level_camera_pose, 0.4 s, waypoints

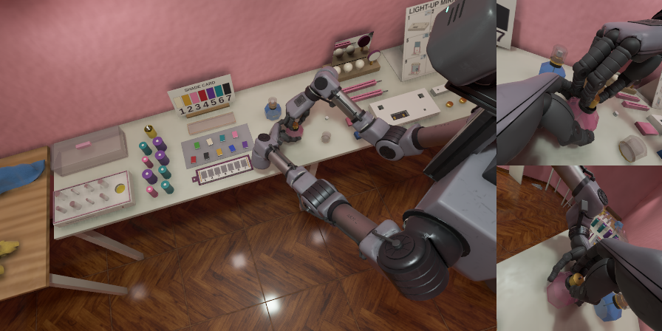R 95 1062 684, -9 99 -4, -89 -10 -45, 25, tips 14 27 124, 22 67 125, 5 67 125, -11 40 62, -27 38 56. L 94 1111 686, 83 47 29, 33 0 -94, 61, tips 15 -8 124, 24 -85 126, 5 -84 125, -12 -43 55, -28 -40 51. Base. Camera 1148, -8 90 43, 100 9 0
R524766421491599496411490455025t500500500i500500500m500500500r500500500l500500500 L523778422583547529533500406061t500500500i500500500m500500500r500500500l500500500 B500500500

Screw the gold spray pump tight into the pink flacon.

R524765422495599490459489409020t501501500i500498500m500498500r500500504l500500504 L523778422583547529533500406046t502477497i500510500m499512498
